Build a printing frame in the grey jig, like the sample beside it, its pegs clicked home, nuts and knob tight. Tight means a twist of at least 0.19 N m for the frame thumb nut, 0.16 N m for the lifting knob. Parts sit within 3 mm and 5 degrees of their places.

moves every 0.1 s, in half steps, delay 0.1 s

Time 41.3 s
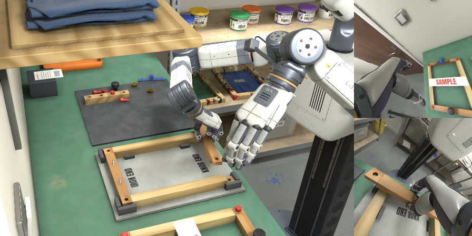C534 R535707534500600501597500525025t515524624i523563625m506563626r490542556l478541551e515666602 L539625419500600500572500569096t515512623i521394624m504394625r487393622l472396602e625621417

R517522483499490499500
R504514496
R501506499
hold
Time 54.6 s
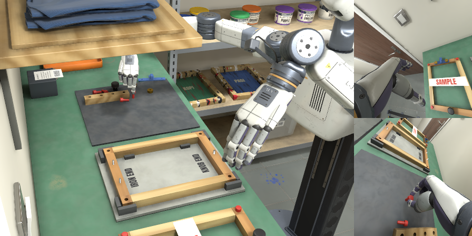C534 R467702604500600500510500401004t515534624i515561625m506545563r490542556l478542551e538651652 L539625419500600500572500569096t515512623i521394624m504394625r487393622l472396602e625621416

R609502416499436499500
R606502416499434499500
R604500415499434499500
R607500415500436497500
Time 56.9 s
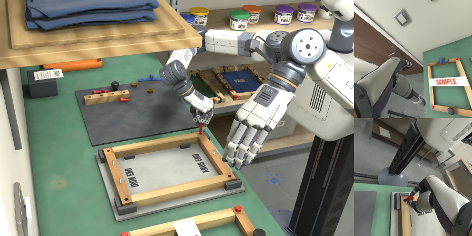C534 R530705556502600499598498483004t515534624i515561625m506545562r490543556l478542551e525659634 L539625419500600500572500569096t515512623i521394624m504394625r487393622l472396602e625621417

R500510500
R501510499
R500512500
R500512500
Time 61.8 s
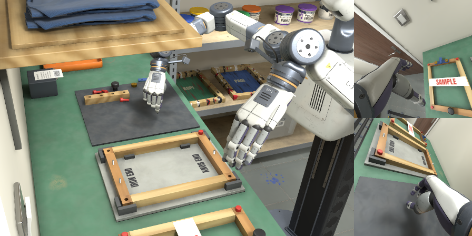C534 R489711588501600499479499402010t516529624i515564626m507544574r490540566l479539559e552644663 L540625419500600500572500569096t515512623i521394624m504394625r487393622l472396602e625621417

R444506546501566501500
R442506547501568501500
R441506546500568500500
R442506544500566500500
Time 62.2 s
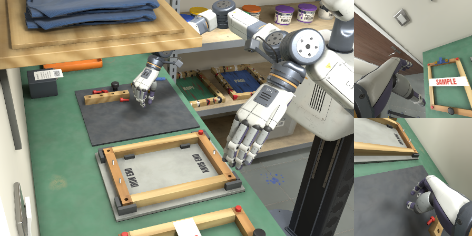C534 R477712598500600500436500423010t516529624i515564626m507544574r490540566l479539559e554643665 L539625419500600500572500569096t515512623i521394624m504394625r487393622l472396602e625621417

R442508544500568500500
R442506547500568500500
R442506547500568500500
R442508547501568499500
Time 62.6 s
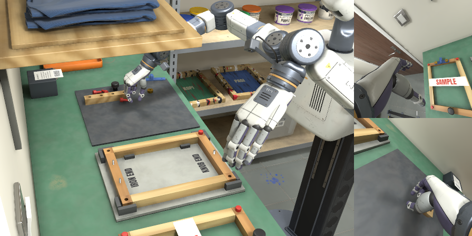C534 R465713607500600499408500461010t516529624i515564626m507544574r490540566l479539559e552644663 L539625419500600500572500569096t515512623i521394624m504394625r487393622l472396602e625621417

R445508541503564500500
R453506536501556501500
R466504526500540500500
R483502514500522500500
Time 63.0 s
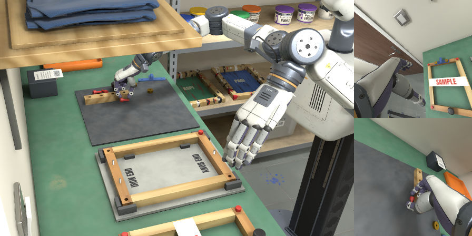C534 R454714615500600500400500504010t516529624i515564626m507544574r490540566l479539559e547649660 L539625419500600500572500569096t515512623i521394624m504394625r487393622l472396602e625621417

hold
hold
R500500500
hold
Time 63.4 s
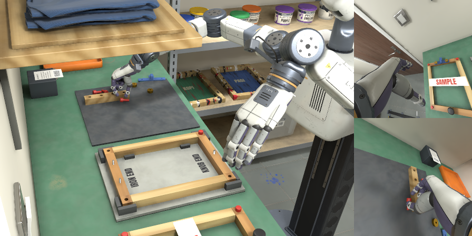C534 R452715617500600500401500514010t516529624i515564626m507544574r490540566l479539559e545650658 L539625419500600500572500569096t515512623i521394624m504394625r487393622l472396602e625621417

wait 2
R499514501501504499500
R497528503501508499500
R497538503501508499500
R500534500
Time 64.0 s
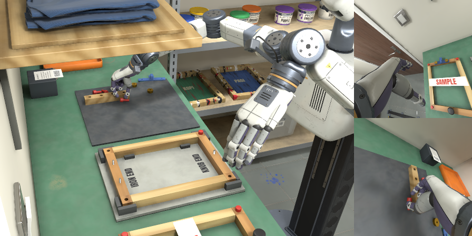C534 R451717618500600500401500517010t516529624i515564626m507544574r490540566l479539559e544651658 L540625419500600500572500569096t515512623i521394624m504394625r487393622l472396602e625621417

R501520501
R501506501
hold
Rt500506500i501494500
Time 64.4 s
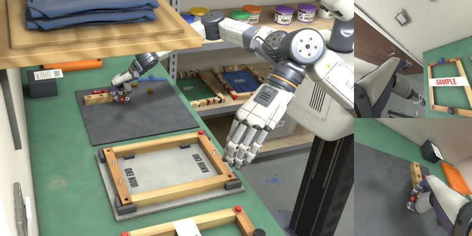C534 R451722618501600500402500518010t516529624i515564626m507544574r490540566l479539559e544653657 L540625419500600500572500569096t515512623i521394624m504394625r487393622l472396602e625621417

hold
Ri500494500
R500500500t499505500i500494500
Rt500504499i501495499
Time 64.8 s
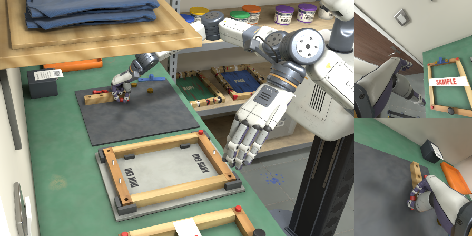C534 R451722618501600501402500518004t516533625i515560626m507544574r490540566l479539559e544653657 L539625419500600500572500569096t515512623i521394624m504394625r487393622l472396602e625621417

Rt501508497i502491496m500500497r500500497l500500498
Rl501500497
Rt500511497i501490497m500500497r500500497
Rm500500497r500500497l501501498
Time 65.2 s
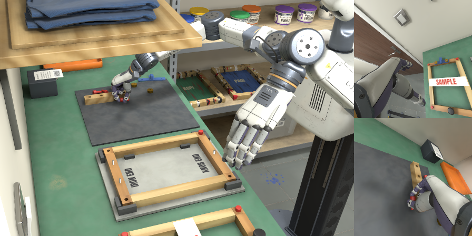C534 R451722618501600501402500518002t516534624i516558625m507544571r490540563l479539557e544653657 L539625419500600500572500569096t515512623i521394624m504394625r487393622l472396602e625621417

Rt501510497i502489497m500500497r500500497l500500498
Rt501510497m500500497r500500497l500500498
Ri502488496m500500497r500500497l500500498
R499500499500492500500t501511497m500500497l500501498
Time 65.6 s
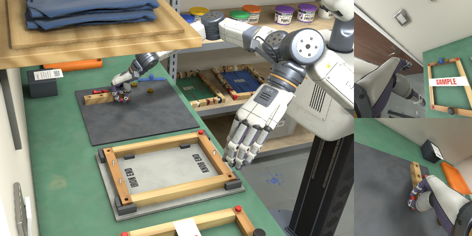C534 R451722618501600501402500518001t515535624i517558626m507544568r490540560l479540554e544653657 L539625419500600500572500569096t515512623i521394624m504394625r487393622l472396602e625621417

R499500496500480500500m500500497r500501498l500501498
R500500494499468501500t502511497m500500497r500501498l500501498
R499500493500464500500m500501498
R499500493500462500500
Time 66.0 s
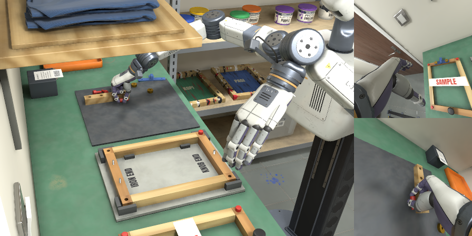C534 R451722617500600500400500502001t515535624i516558626m507544564r490541557l478541552e544652658 L539625419500600500572500569096t515512623i521394624m504394625r487393622l472396602e625621417

R499500490500462500500t502512496i502487495r499501499l500501499
R500500492500460500500t501512496
R499500493500460500500r500502499
R499500493500460500500
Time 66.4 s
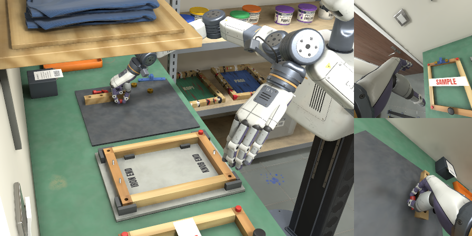C534 R451722615500600501403501475001t516535624i516558626m507545563r490542556l478542551e545652658 L539625419500600500572500569096t515512623i521394624m504394625r487393622l472396602e625621417

R499500493500462500500
R497500492500460500500
R497500492500460500500
R500500492500460500500
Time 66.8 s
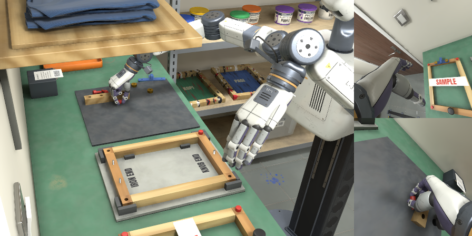C534 R451722614500600501414500449001t515535624i517558626m507545563r490543556l478542551e544653657 L539625419500600500572500569096t515512623i521394624m504394625r487393622l472396602e625621417

R499500493500462500500
R499500493500464500500
R499500493500468500500
R500500494500478500500t501506498i501493498
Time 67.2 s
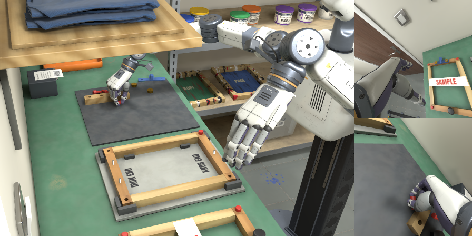C534 R450722612500600501430501429001t515535624i517558626m507545563r490543556l478542551e542655655 L539625419500600500572500569096t515512623i521394624m504394625r487393622l472396602e625621417

R500500497500488500500t501500500i500499500
Rt500498500i500502500
R501500501500500500500t500496500i500504500
Rt499494499i499507499m500500502r500499502l500499501
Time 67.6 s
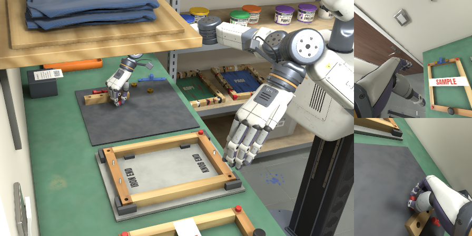C534 R450722611500600501435500424005t516533625i516559626m507545563r490543556l478542551e540657654 L539625419500600500572500569096t515512623i521394624m504394625r487393622l472396602e625621417

Rt500496500m500501504r500496503l501497503
Rt500498500i499503500m500500505r500499505l500499504
Rm500497505r500499504l500499503
Rm500497505l501499506
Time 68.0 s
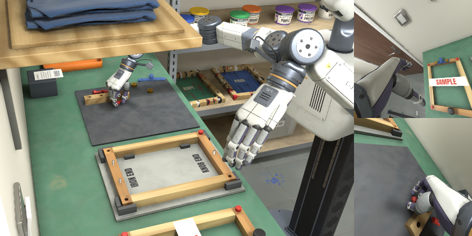C534 R450722612500600500435500424012t515528624i515566626m507545568r490541560l478540554e540656654 L539625419500600500572500569096t515512623i521394624m504394625r487393622l472396602e625621417

Rm499500505r499501504
Rr499501504
Rm500500502r500500502
Rm500500501r500499501
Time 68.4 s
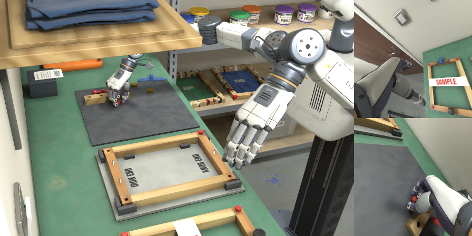C534 R450722612500600501435500424011t515528624i515566626m506543574r490541565l479539559e540656654 L539625419500600500572500569096t515512623i521394624m504394625r487393622l472396602e625621417

R500496500m500500501r500499501
R500478500501506501500
R499462499506514506500t500499500r500500501
R499468499513530510500
R500486494518544515500i500501500
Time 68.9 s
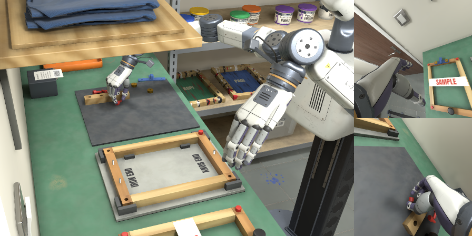C534 R450717612498600503430501428012t515528624i515566626m506543574r490540566l479539559e542655655 L539625419500600500572500569096t515512623i521394624m504394625r487393622l472396602e625621417

R500498492523552517500
R497500489524554515500t500499500
R494500492526556514500
R493500493528556511500t500499500i500501500
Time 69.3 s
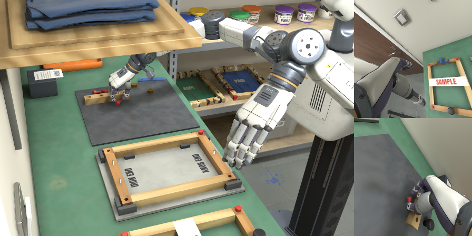C534 R450716611492597521409501458013t515527624i516566626m506544574r490540566l479539559e543652657 L540625419500600500572500569096t515512623i521394624m504394625r487393622l472396602e625621417

R493498493530556510500e456530456
R491498492531558506500t500499500i500502500
R491500492531556503500i499501500
R493502493530552498500t500499500
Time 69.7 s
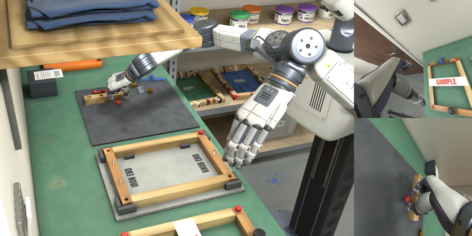C534 R449715610499591542400500496015t515526624i516568626m506544574r490540566l479539559e536658649 L540625419500600500572500569096t515512623i521394624m504394625r487393622l472396602e625621417

R493502496525544497500
R494502497518536496500
R499502499511522497500
hold
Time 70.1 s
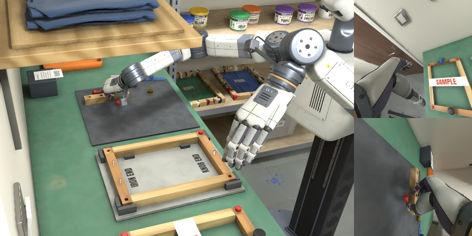C534 R448716610514583554403500525015t515525624i515568626m506544574r490540566l479539559e526665635 L539625419500600500572500569096t515512623i521394624m504394625r487393622l472396602e625621417

hold
R501500501501500499500
R500500500
hold
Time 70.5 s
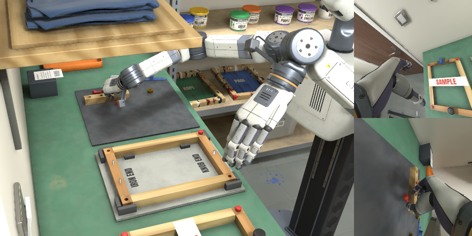C534 R448715610515582555404500527015t515525624i515568626m506544574r490540566l479539559e525665633 L539625419500600500572500569096t515512623i521394624m504394625r487393622l472396602e625621416

hold
hold
R496504501500510500500
R492510506500518500500
R490516507500520500500
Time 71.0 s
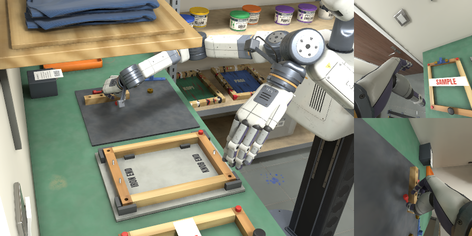C534 R448716610516582555404500529015t515525624i515568626m506544574r490540566l479539559e525666632 L540625419500600500572500569096t515512623i521394624m504394625r487393622l472396602e625621416

R493520510500516500500
R499526510
R501528510500504500500
R503518506
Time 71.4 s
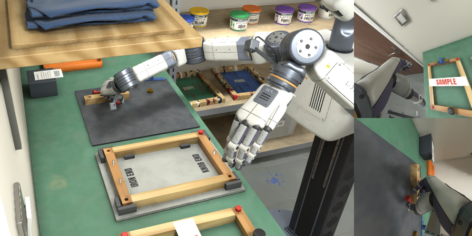C534 R447720611523582553408500539015t515525624i515568626m506544574r490540566l479539559e523668628 L539625419500600500572500569096t515512623i521394624m504394625r487393622l472396602e625621417

hold
hold
Rt500505500i500494500
hold
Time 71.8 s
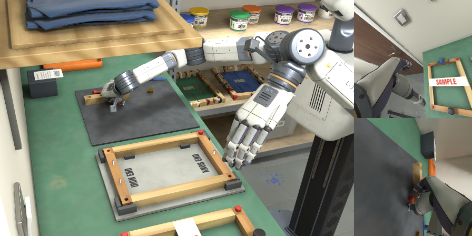C534 R447722612523582552408500540015t515526624i515568626m506544574r490540566l479539559e523669628 L539625419500600500572500569096t515512623i521394624m504394625r487393622l472396602e625621417

Rt500505500i501493500
Rt500504500i501493500
Rt500504500i501493500
Rt500502499i500495498
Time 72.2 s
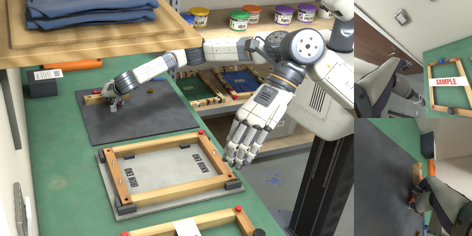C534 R447722612523582552408500540006t515531625i516560626m506544574r490540566l479539559e523669628 L539625419500600500572500569096t515512623i521394624m504394625r487393622l472396602e625621417

Rt501508497i502491496m500500498r500500498l500501499
Rt501514496i502487495m500500497r500500497l500500497
Rt501515495i502487495m500500497r500500497l501500497
Rm500500497r500500497l501500497
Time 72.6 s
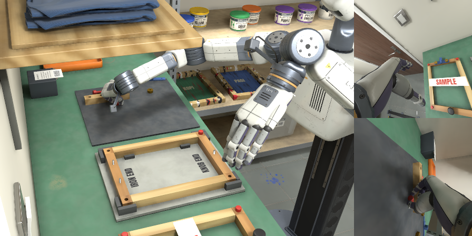C534 R447722612523582552408500540005t515531624i516558625m506544572r490540564l479539557e523669628 L539625419500600500572500569096t515512623i521394624m504394625r487393622l472396602e625621417

Rm500500497r500500497
Rt502514496m500500497r500500497l500500498
Rm500500497r500500497l500500498
hold
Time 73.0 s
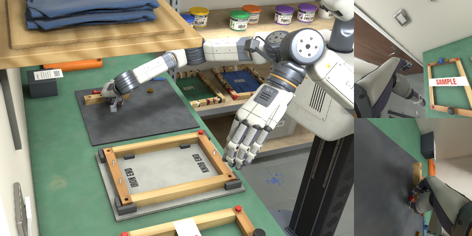C534 R447722612523582552408500540005t515531624i516558625m506544569r490540560l479539554e524669628 L539625419500600500572500569096t515512623i521394624m504394625r487393622l472396602e625621417

R501482499m500500497r500501497l500501498
R503448497499498501500e500474514
R517420483493492501500m500500497
R541410459484482504500m500500497r500501499l500501499
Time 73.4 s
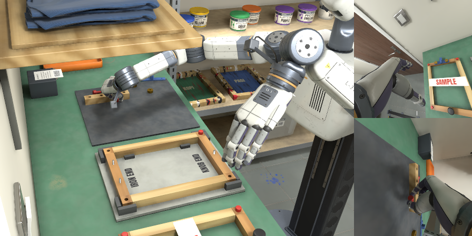C534 R447715611522583552408500539005t515531624i516558625m506544565r490541557l478540552e524667629 L539625419500600500572500569096t515512623i521394624m504394625r487393622l472396602e625621417

R566426433476474507500
R583456416470466510500
R592484408468462507500m500501499r499502499l500501499
R594496405465462504500
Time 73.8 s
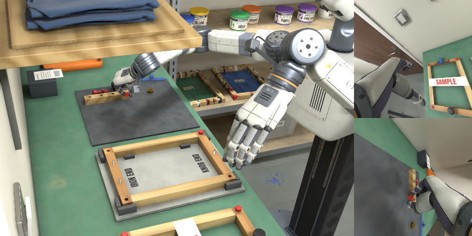C534 R461703597507591540402499519005t515531624i516558625m506544563r490542556l478541551e529661640 L540625419500600500572500569096t515512623i521394624m504394625r487393622l472396602e625621416

R593500403463462500500
R593502403462460499500e528478537
R594502402462460496500
R593500403462460493500
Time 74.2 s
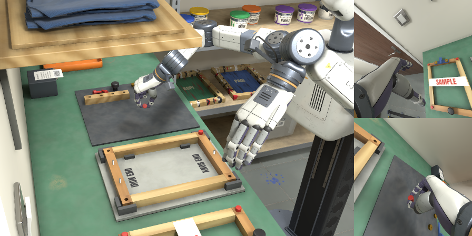C534 R480703577498599517400500492005t515531624i516558625m506545562r490543556l478542551e535658648 L539625419500600500572500569096t515512623i521394624m504394625r487393622l472396602e625621416

R591502402462460490500
R589502402463460489500
R589502402463460486500
R589502399465460485500
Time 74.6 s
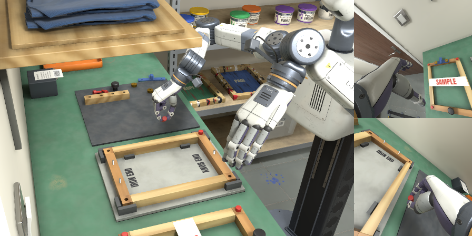C534 R498703557503600492407500464005t515531624i516558625m506545562r490543556l478542551e538657651 L539625419500600500572500569096t515512623i521394624m504394625r487393622l472396602e625621417

R587502401466460480500
R587502401467460479500
R586502402469460478500
R584502401470460476500e472540455
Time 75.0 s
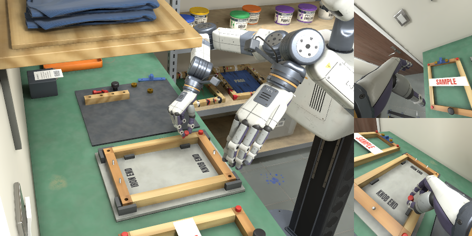C534 R517703536521594474420501440005t515531624i516558625m506545562r490543556l478542551e535661648 L539625419500600500572500569096t515512623i521394624m504394625r487393622l472396602e625621417

R584504398472460475500e467546442
R584504398474460472500e466552429
R583504399477462472500e467558420
R580502402479464470500e471558412
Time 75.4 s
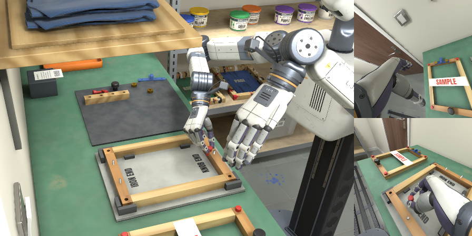C534 R536703516546582467441501420005t515531624i516558625m506545562r490543556l478542551e529671636 L539625419500600500572500569096t515512623i521394624m504394625r487393622l472396602e625621417

R568508418483470475500
R544516447490480484500
R524518473494488492500
R510510490
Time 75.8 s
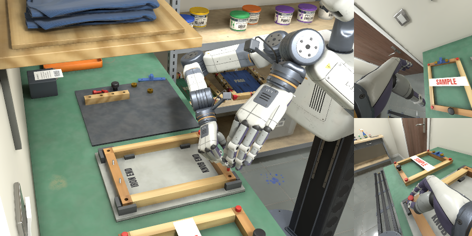C534 R549705501563571470457500410005t515531624i516558625m506545562r490543556l478542551e525681621 L539625419500600500572500569096t515512623i521394624m504394625r487393622l472396602e625621417

R503504497
R500500500500500500500
hold
R499500499
hold
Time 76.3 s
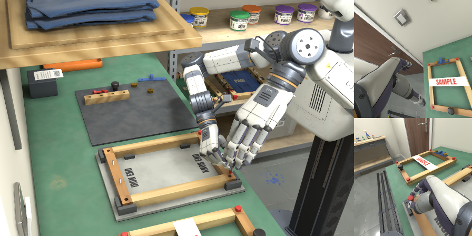C534 R549706501565570470458500409005t515531624i516558625m506545562r490543556l478542551e525682620 L539625419500600500572500569096t515512623i521394624m504394625r487393622l472396602e625621417

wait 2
R500504497501500499500
R500506494503500497500
R500508494
R499508499
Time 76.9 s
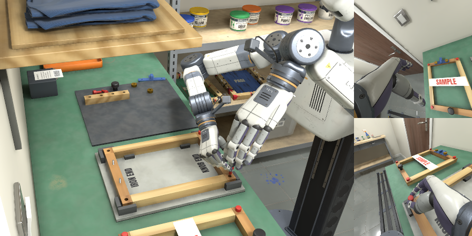C534 R549707500565570471458502409005t515531624i516558625m506545562r490543556l478542551e525683619 L539625419500600500572500569096t515512623i521394624m504394625r487393622l472396602e625621417

R500510500
R501510501
R501510501
R500512500
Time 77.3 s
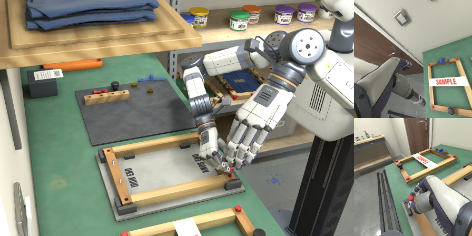C534 R550709500566570471458502409005t515531624i516558625m506545562r490543556l478542551e525684618 L539625419500600500572500569096t515512623i521394624m504394625r487393622l472396602e625621417

R500514500
R500514500
R500514500
R500514500
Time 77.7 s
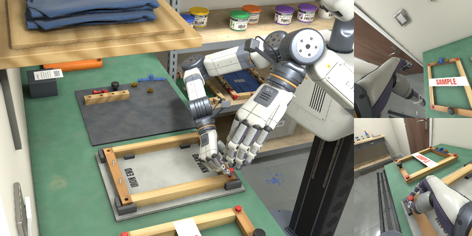C534 R549711500566570471458502409005t516531624i516558625m506545562r490543556l478542551e526684619 L539625419500600500572500569096t515512623i521394624m504394625r487393622l472396602e625621417

R499512501
hold
hold
hold
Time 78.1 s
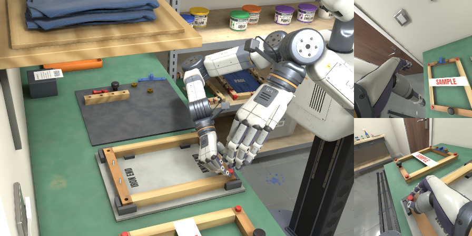C534 R549712500566570471458502409006t517531624i516558625m506545562r490543556l478542551e526685619 L539625419500600500572500569096t515512623i521394624m504394625r487393622l472396602e625621417

Rt500511497i502491497
Rt500504499i501497499
Rt500499500i500501500
Rt500497500i499503500
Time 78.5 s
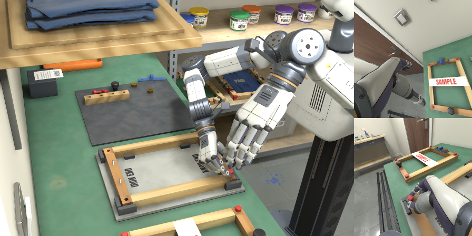C534 R549712500566570471458502409006t517531624i516559625m506545562r490543556l478542551e526685619 L540625419500600500572500569096t515512623i521394624m504394625r487393622l472396602e625621417

Rt500495500i499504500
Rt499494500i499507500m500499505r500498504l501498503
Rt499498500m500499504l500499503
Ri500503500m500499507r500498507l501498506
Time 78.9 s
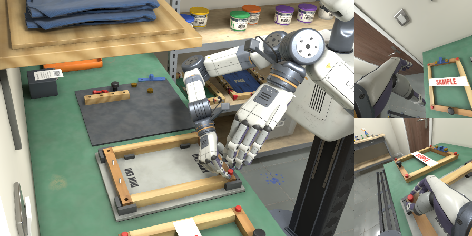C534 R549713500566570471458502409015t516525624i515566625m507544565r490542558l478541552e526685619 L539625419500600500572500569096t515512623i521394624m504394625r487393622l472396602e625621417

Rt499501500m500500505r500500504l500499503
Rr500500504
Rm500500502l500500502
Rm500500502r500500502
Rm500500502r500500502
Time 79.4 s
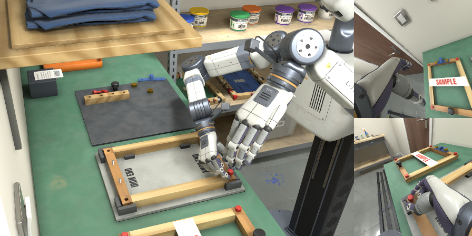C534 R549712500566570471458502409015t515526624i515567625m507544571r490541564l478539557e526685619 L539625419500600500572500569096t515512623i521394624m504394625r487393622l472396602e625621417

Rm500500502l501500501
R501496499503494506500t500502500i500497500r500499501l501500501
R503488497507482518500t500507499i500492498m500500499r500500499l501500500
R503478494510470530500t500502500i500498499m500500501r500499500l500500501
R506472494511462537500t500499500i500502500
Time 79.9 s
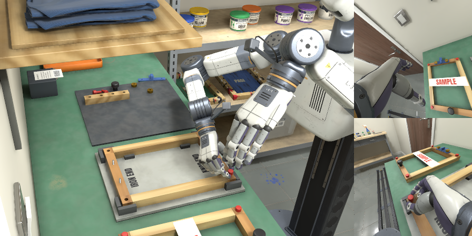C534 R549712500563574476463502407010t515529624i515564625m507544573r490540566l479539559e525684617 L539625419500600500572500569096t515512623i521394624m504394625r487393622l472396602e625621417

R506470494510458541500t500499500i500501500
R508472494506454545500t500505499i500495499m500500499r500500499l501500499
R508480497503454545500t500503501i500498501m499500500r500501500l501500500
R510490499500456545500t500502501i500499501
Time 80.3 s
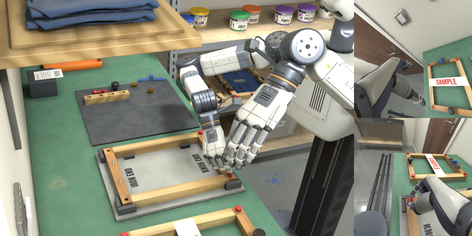C534 R550707500543590497491501400008t515530624i516563624m507544574r490540566l479539559e519677606 L539625419500600500572500569096t515512623i521394624m504394625r487393622l472396602e625621417

R508500500496458544500t500502501i500498501m500500501r500500501
R508502500492460540500t500504500i500496500e491480480
R506502500493466533500t500505500i501495500
R506500500493472524500t500505500i501495500
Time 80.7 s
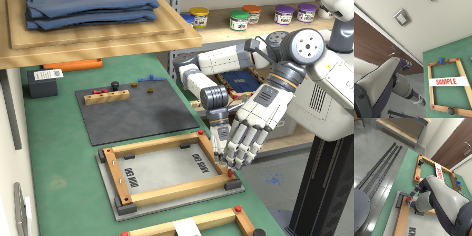C534 R550706500513599503521500402003t515534625i516560626m506544574r490540566l479539559e516673600 L539625419500600500572500569096t515512623i521394624m504394625r487393622l472396602e625621417

R504502501494482517500t500505500i501495500
Rt500505500i500495500
R500500500499498501500t499505500i500495500
Rt500504499i500495499r500500499
